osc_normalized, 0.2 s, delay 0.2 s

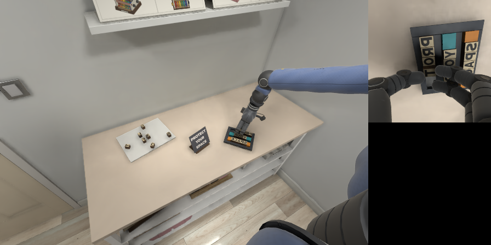R 694 -599 41, 5 14 -99, -62 78 7, 15, tips 0 -21 159, 15 19 161, -15 16 159. Camera 133 -36 808, 67 -23 -70, -32 -95 0

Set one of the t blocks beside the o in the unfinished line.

[-0.008, 0.002, -0.022, -0.026, -0.024, 0.001, 0.99, 0.000, 0.000, 0.000, 0.000, 0.000, 0.000, 0.000, 0.000, 0.000]
